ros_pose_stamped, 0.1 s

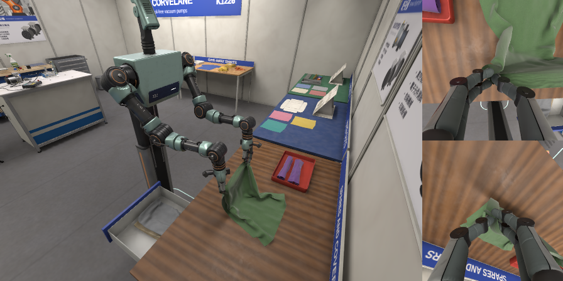R 598 -139 997, 11 5 -99, -64 77 -4, 0, tips 0 -6 146, 12 5 147, -12 5 147. L 599 137 997, 12 -8 -99, 0 -100 8, 0, tips 0 6 146, 12 -6 146, -12 -8 148. Base. Camera 927 -703 1716, -48 69 -55, 83 56 -2
right_pose: {position: {x: 0.5982, y: -0.1389, z: 0.9966}, orientation: {x: -0.338, y: 0.939, z: 0.003, w: 0.062}}
right_gripper: {position: 0.0000}
right_thumb: {thumb_x: 0.0000, thumb_y: -0.0055, thumb_z: 0.1458}
right_index: {index_x: 0.0115, index_y: 0.0054, index_z: 0.1467}
right_middle: {middle_x: -0.0115, middle_y: 0.0049, middle_z: 0.1469}
left_pose: {position: {x: 0.5987, y: 0.1367, z: 0.9969}, orientation: {x: 0.997, y: 0.004, z: 0.059, w: 0.042}}
left_gripper: {position: 0.0000}
left_thumb: {thumb_x: 0.0000, thumb_y: 0.0063, thumb_z: 0.1464}
left_index: {index_x: 0.0115, index_y: -0.0058, index_z: 0.1463}
left_middle: {middle_x: -0.0115, middle_y: -0.0082, middle_z: 0.1476}
base: {forward: 0.0000, left: 0.0000, turn_left: 0.000}

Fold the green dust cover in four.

right_pose: {position: {x: 0.5813, y: -0.1390, z: 0.9812}, orientation: {x: -0.340, y: 0.939, z: 0.011, w: 0.052}}
right_thumb: {thumb_x: 0.0000, thumb_y: 0.0216, thumb_z: 0.1286}
right_index: {index_x: 0.0115, index_y: -0.0147, index_z: 0.1359}
right_middle: {middle_x: -0.0115, middle_y: -0.0156, middle_z: 0.1358}
left_pose: {position: {x: 0.5814, y: 0.1378, z: 0.9820}, orientation: {x: 0.998, y: 0.000, z: 0.044, w: 0.041}}
left_thumb: {thumb_x: 0.0000, thumb_y: -0.0227, thumb_z: 0.1288}
left_index: {index_x: 0.0115, index_y: 0.0132, index_z: 0.1363}
left_middle: {middle_x: -0.0115, middle_y: 0.0149, middle_z: 0.1356}
